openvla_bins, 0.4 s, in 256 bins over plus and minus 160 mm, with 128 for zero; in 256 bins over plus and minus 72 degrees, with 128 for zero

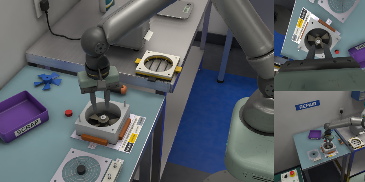R -110 41 1018, -1 76 65, -95 19 -23, 28. Base. Camera 1586, 0 -76 -65

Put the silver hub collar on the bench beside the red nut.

131 143 139 128 137 135 65 128 128 128
